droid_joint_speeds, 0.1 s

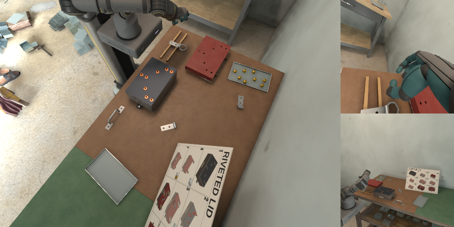R joints 98 59 110 131 -20 48 -31, 351 83 126, -13 25 -96, 56 82 13, 10, tips 14 23 90, 15 56 92, 5 36 62. Torso joints 502. Base. Camera 677 -535 702, -19 29 -94, 85 52 -1

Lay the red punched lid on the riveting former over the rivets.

[0.06, -0.25, -0.43, 0.21, -0.09, -1.18, 0.35, 0.81, -0.001, -0.012, 0.005, -0.001, 0.021, -0.001, 0.000, 0.000, 0.000, 0.000, 0.000, 0.000, 0.00]
